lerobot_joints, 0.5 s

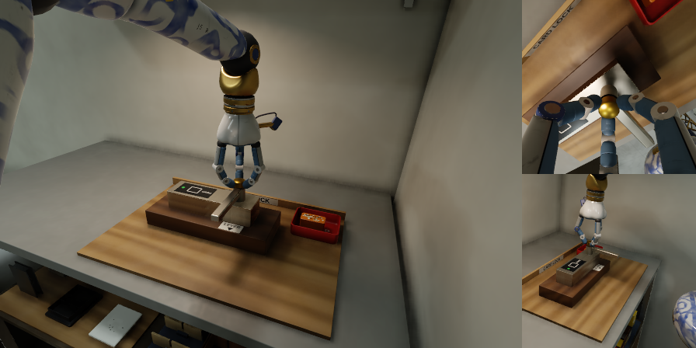R joints -23 35 -44 84 25 70 143, 566 -51 146, 0 0 -100, -97 -23 0, 20, tips 0 -18 146, 16 10 146, -15 8 146. Torso joints 454. Camera 56 -186 411, 89 15 -43, 19 -98 4
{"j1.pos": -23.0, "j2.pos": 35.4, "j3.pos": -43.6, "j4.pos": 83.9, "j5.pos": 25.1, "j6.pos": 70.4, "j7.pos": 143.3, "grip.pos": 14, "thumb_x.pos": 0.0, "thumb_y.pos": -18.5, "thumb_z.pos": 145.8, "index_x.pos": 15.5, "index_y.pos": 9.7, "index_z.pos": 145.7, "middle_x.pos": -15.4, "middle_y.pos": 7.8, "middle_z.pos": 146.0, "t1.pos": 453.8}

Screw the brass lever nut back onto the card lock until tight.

{"j1.pos": -27.7, "j2.pos": 38.6, "j3.pos": -52.4, "j4.pos": 83.7, "j5.pos": 31.3, "j6.pos": 72.8, "j7.pos": 172.7, "grip.pos": 4, "thumb_x.pos": 0.0, "thumb_y.pos": -7.7, "thumb_z.pos": 140.8, "index_x.pos": 2.0, "index_y.pos": 1.2, "index_z.pos": 138.0, "middle_x.pos": -1.0, "middle_y.pos": -2.5, "middle_z.pos": 137.1, "t1.pos": 453.8}
